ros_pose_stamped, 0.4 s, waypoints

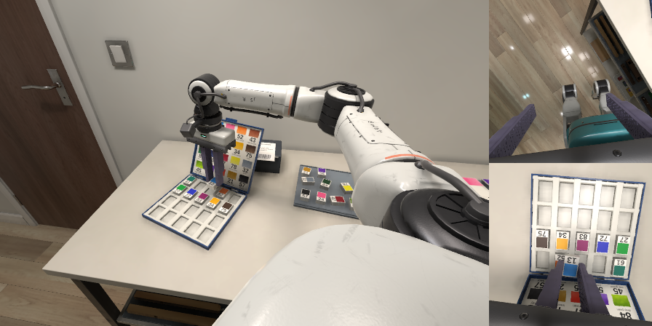R 482 -435 67, -1 1 -100, 100 6 -1, 25. L 288 100 317, 0 0 -100, 0 -100 0, 128. Base. Head -55 35. Camera 120 -72 477, 47 -67 -57, -82 -57 0
right_pose: {position: {x: 0.4818, y: -0.4351, z: 0.0673}, orientation: {x: -0.687, y: -0.726, z: 0.002, w: 0.007}}
right_gripper: {position: 0.0251}
left_pose: {position: {x: 0.2880, y: 0.1005, z: 0.3174}, orientation: {x: -1.000, y: -0.001, z: -0.001, w: 0.000}}
left_gripper: {position: 0.1280}
base: {forward: 0.0000, left: 0.0000, turn_left: 0.000}
head: {pan: -0.960, tilt: 0.610}

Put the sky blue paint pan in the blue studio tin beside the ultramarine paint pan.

right_pose: {position: {x: 0.5446, y: -0.4376, z: 0.0513}, orientation: {x: -0.664, y: -0.748, z: -0.001, w: -0.002}}
right_gripper: {position: 0.0203}
left_pose: {position: {x: 0.2878, y: 0.0995, z: 0.3169}, orientation: {x: -1.000, y: -0.001, z: 0.000, w: 0.000}}
base: {forward: -0.0004, left: 0.0001, turn_left: 0.000}
head: {pan: -0.958, tilt: 0.610}
